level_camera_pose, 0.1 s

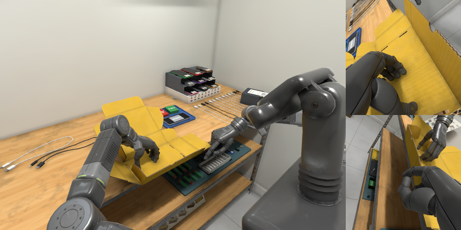R 199 555 690, -23 97 -9, -90 -24 -35, 0, tips 32 78 95, 29 110 122, 5 40 64, -10 38 59, -22 37 55. L -87 547 626, 0 100 0, -75 0 -66, 56, tips 15 -11 124, 21 -82 125, 4 -82 125, -12 -84 122, -27 -82 111. Base. Camera 1384, 1 47 88, 100 -3 0
R550639423477597491410476465000t500500500i500500500m500500500r500500500l500500500 L478637406500600500425500434056t500500500i500500500m500500500r500500500l500500500 B500500500

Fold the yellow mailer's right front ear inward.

Rt500500499l500501499 L478641406497600497425496434062i500495500m499496501l499497498
